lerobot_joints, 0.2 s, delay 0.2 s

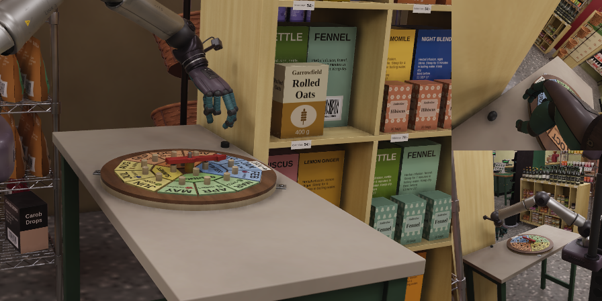R joints -32 59 -4 56 -36 70 114, 673 214 83, 10 3 -99, 36 -93 0, 47, tips 15 16 125, 24 78 126, 6 77 125, -10 40 66, -22 39 59. Torso joints 575. Base. Camera 14 -1238 437, 41 87 -26, 91 -41 5
{"j1.pos": -31.7, "j2.pos": 58.7, "j3.pos": -4.2, "j4.pos": 55.8, "j5.pos": -36.4, "j6.pos": 70.3, "j7.pos": 114.4, "grip.pos": 49, "thumb_x.pos": 15.1, "thumb_y.pos": 15.6, "thumb_z.pos": 124.7, "index_x.pos": 23.8, "index_y.pos": 77.6, "index_z.pos": 125.5, "middle_x.pos": 6.3, "middle_y.pos": 77.4, "middle_z.pos": 125.2, "ring_x.pos": -9.7, "ring_y.pos": 40.0, "ring_z.pos": 65.7, "little_x.pos": -21.6, "little_y.pos": 39.4, "little_z.pos": 59.2, "t1.pos": 575.3, "forward.pos": 0.0, "left.pos": 0.0, "turn_left.pos": 0.0}

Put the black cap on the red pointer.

{"j1.pos": -32.2, "j2.pos": 69.8, "j3.pos": -3.2, "j4.pos": 39.1, "j5.pos": -36.6, "j6.pos": 71.5, "j7.pos": 108.7, "grip.pos": 49, "thumb_x.pos": 15.5, "thumb_y.pos": 14.9, "thumb_z.pos": 124.1, "index_x.pos": 23.9, "index_y.pos": 77.5, "index_z.pos": 125.5, "middle_x.pos": 6.2, "middle_y.pos": 78.2, "middle_z.pos": 125.0, "ring_x.pos": -9.8, "ring_y.pos": 39.8, "ring_z.pos": 65.6, "little_x.pos": -21.3, "little_y.pos": 38.7, "little_z.pos": 59.7, "t1.pos": 575.3, "forward.pos": 0.0, "left.pos": 0.0, "turn_left.pos": 0.0}
